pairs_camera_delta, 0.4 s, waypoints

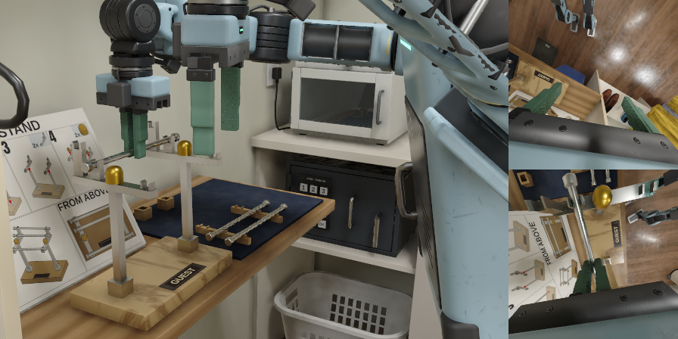R -195 -32 918, -2 96 28, 90 14 -41, 9. L -39 -42 609, -2 96 28, -17 27 -95, 110. Base. Camera 462, 2 -96 -28

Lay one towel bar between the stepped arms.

R: position x=+0 y=+1 z=+0 grip=+12 | L: position x=+0 y=+0 z=+0 | base forward=+0 left=+0 turn_left=+0.0
